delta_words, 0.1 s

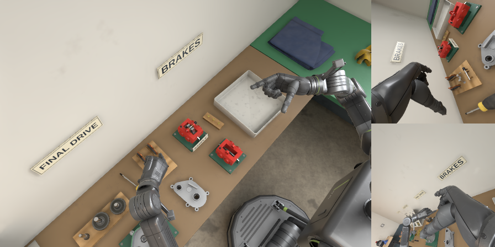R 246 661 430, -73 5 -68, -68 3 73, 72, tips 15 -12 123, 16 105 124, 6 44 74, -10 40 66, -21 39 60. L -137 892 282, -45 79 41, -59 9 -80, 72, tips 15 12 123, 16 -105 124, 6 -43 74, -10 -40 66, -22 -39 60. Base. Camera 1904, -1 89 46, 100 1 0

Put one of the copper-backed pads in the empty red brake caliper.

R right 0 tipaway 0 close 1t500500500i500500500m500500501r500500500l501500500 L right 2 away 10 tipaway 1 cw 3 tipleft 2 close 1t500500500i500500500m500500500r500500500l501500501 B500500500
